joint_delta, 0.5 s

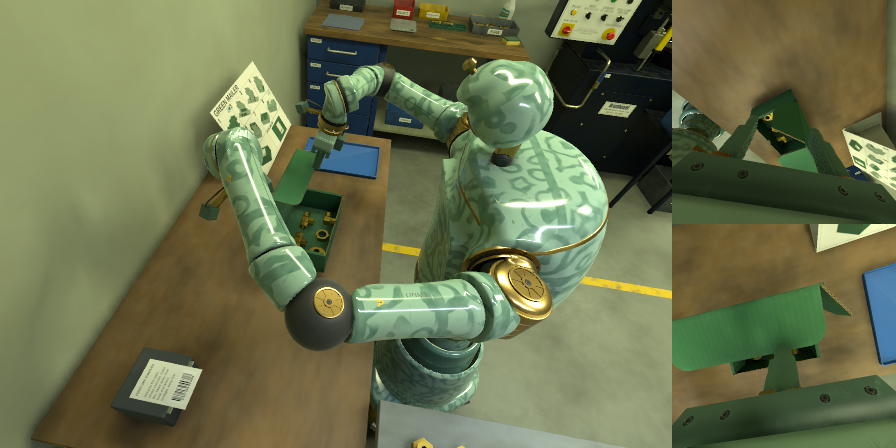R joints 106 40 -77 117 131 -125 122, 474 -158 1045, 24 -1 -97, -5 -100 0, 0. L joints 111 26 -83 80 143 -112 139, 554 90 1074, -1 -26 -97, 73 -66 17, 70. Torso joints 269. Base. Camera 345 559 1609, 6 -67 -74, -98 -16 7

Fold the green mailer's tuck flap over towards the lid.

R432481510433414522425500 L500500500499500500499500 B500500500
